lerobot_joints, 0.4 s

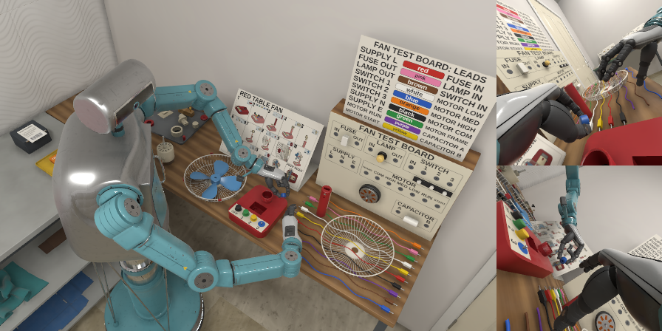R joints 42 14 -17 53 102 -66 -107, 594 -94 92, 40 59 -70, 2 76 65, 96, tips 15 -12 123, 21 106 124, 4 106 125. L joints 82 30 -115 90 -15 -32 122, 590 53 91, 35 -36 -86, -84 29 -46, 7, tips 15 -31 124, 15 -63 125, 6 -45 63. Torso joints 350. Base. Camera 265 -932 1281, 13 69 -71, 99 -16 2
{"right_j1.pos": 42.2, "right_j2.pos": 13.9, "right_j3.pos": -17.1, "right_j4.pos": 52.9, "right_j5.pos": 101.7, "right_j6.pos": -65.6, "right_j7.pos": -106.7, "right_grip.pos": 100, "right_thumb_x.pos": 15.1, "right_thumb_y.pos": -12.1, "right_thumb_z.pos": 123.1, "right_index_x.pos": 21.2, "right_index_y.pos": 105.7, "right_index_z.pos": 124.2, "right_middle_x.pos": 4.1, "right_middle_y.pos": 106.3, "right_middle_z.pos": 125.3, "left_j1.pos": 82.4, "left_j2.pos": 30.4, "left_j3.pos": -114.6, "left_j4.pos": 90.1, "left_j5.pos": -15.4, "left_j6.pos": -32.1, "left_j7.pos": 121.9, "left_grip.pos": 8, "left_thumb_x.pos": 15.3, "left_thumb_y.pos": -31.3, "left_thumb_z.pos": 124.1, "left_index_x.pos": 15.2, "left_index_y.pos": -62.7, "left_index_z.pos": 125.3, "left_middle_x.pos": 6.2, "left_middle_y.pos": -44.6, "left_middle_z.pos": 62.9, "t1.pos": 349.7, "forward.pos": 0.0, "left.pos": 0.0, "turn_left.pos": 0.0}

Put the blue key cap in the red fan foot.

{"right_j1.pos": 42.1, "right_j2.pos": 14.0, "right_j3.pos": -17.1, "right_j4.pos": 53.2, "right_j5.pos": 101.7, "right_j6.pos": -65.5, "right_j7.pos": -106.5, "right_grip.pos": 100, "right_thumb_x.pos": 15.0, "right_thumb_y.pos": -12.0, "right_thumb_z.pos": 123.1, "right_index_x.pos": 21.2, "right_index_y.pos": 105.6, "right_index_z.pos": 124.3, "right_middle_x.pos": 4.0, "right_middle_y.pos": 106.3, "right_middle_z.pos": 125.3, "left_j1.pos": 86.7, "left_j2.pos": 28.0, "left_j3.pos": -119.8, "left_j4.pos": 92.6, "left_j5.pos": -19.6, "left_j6.pos": -31.1, "left_j7.pos": 114.8, "left_grip.pos": 0, "left_thumb_x.pos": 15.8, "left_thumb_y.pos": -41.8, "left_thumb_z.pos": 120.8, "left_index_x.pos": 16.6, "left_index_y.pos": -52.1, "left_index_z.pos": 121.9, "left_middle_x.pos": 6.2, "left_middle_y.pos": -44.6, "left_middle_z.pos": 62.9, "t1.pos": 348.9, "forward.pos": 0.0, "left.pos": 0.0, "turn_left.pos": 0.0}
